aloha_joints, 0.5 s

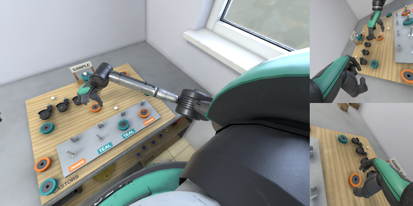R joints 39 20 -44 90 38 -65 1, 532 -15 63, -1 0 -100, 75 67 0, 60, tips 15 9 125, 24 84 126, 7 84 126, -10 40 66, -21 40 59. L joints 51 65 -48 94 92 -61 -33, 519 288 155, -1 -1 -100, -64 77 0, 12, tips 17 -28 107, 17 -66 108, 7 -44 74, -10 -40 66, -22 -39 59. Torso joints 289. Base. Camera 96 -43 554, 45 -37 -81, -58 -82 5
[0.888, 1.129, -0.834, 1.637, 1.614, -1.063, -0.571, 0.12, 0.017, -0.028, 0.107, 0.017, -0.066, 0.108, 0.007, -0.044, 0.074, -0.010, -0.040, 0.066, -0.022, -0.039, 0.059, 0.687, 0.349, -0.771, 1.571, 0.663, -1.142, 0.009, 0.62, 0.015, 0.009, 0.125, 0.024, 0.084, 0.126, 0.007, 0.084, 0.126, -0.010, 0.040, 0.066, -0.021, 0.040, 0.059, 0.289, 0.000, 0.000, 0.000]

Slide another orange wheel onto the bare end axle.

[0.888, 1.129, -0.834, 1.637, 1.615, -1.063, -0.571, 0.12, 0.017, -0.028, 0.107, 0.018, -0.066, 0.108, 0.007, -0.043, 0.073, -0.010, -0.040, 0.066, -0.021, -0.039, 0.059, 0.669, 0.337, -0.780, 1.536, 0.636, -1.091, 0.004, 0.63, 0.015, 0.010, 0.125, 0.024, 0.085, 0.126, 0.007, 0.084, 0.126, -0.010, 0.040, 0.066, -0.021, 0.040, 0.060, 0.289, 0.000, 0.000, 0.000]
